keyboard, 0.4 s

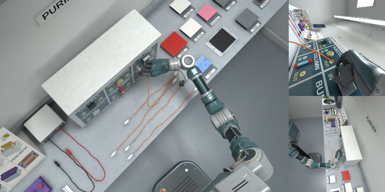R -8 1282 495, -86 47 19, -49 -67 -56, 3, tips 17 34 107, 19 57 109, 7 46 62, -10 44 56, -22 42 50. Base. Camera 1483, 1 96 28, 100 -1 0

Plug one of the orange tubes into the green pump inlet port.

> a5 w6 x3 thumb -1 -9 7 index -2 7 8 little 0 0 -1
